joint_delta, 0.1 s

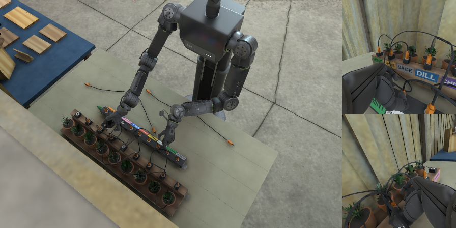R joints 33 12 -29 75 -16 -52 117, 706 -160 146, 70 42 -58, 49 -87 -4, 21, tips 13 16 91, 14 63 91, 5 36 62, -8 34 55, -19 34 49. L joints 18 10 -39 92 -27 -63 109, 588 68 89, 56 -38 -74, -65 -75 -10, 17, tips 14 -20 91, 14 -61 92, 6 -37 62, -9 -35 54, -18 -33 50. Torso joints 823. Base. Camera 977 430 1314, -40 -29 -87, -59 81 0

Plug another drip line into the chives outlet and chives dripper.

R469555506656553401467520t499485510i499517512m500500499r500500500l501499501 L517540517617574401405499t500500500i500502500m500500500r500501501l500500500 B500500500
